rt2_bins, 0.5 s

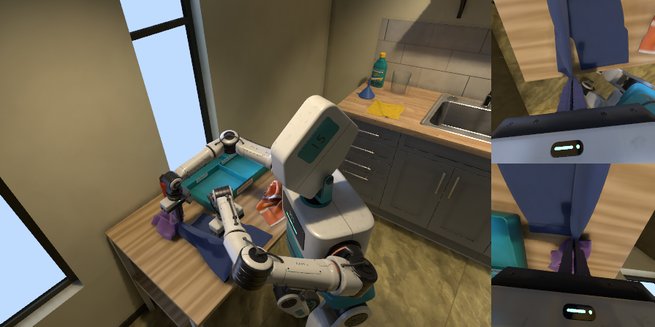R 560 -344 110, 8 -10 -99, 81 59 1, 5. L 360 -78 196, 0 0 -100, -81 -59 0, 3. Base. Camera 397 629 1132, -13 -78 -62, -97 22 -7

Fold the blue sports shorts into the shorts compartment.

0 127 128 128 128 128 128 255 126 126 129 128 128 128 244 128 128 128
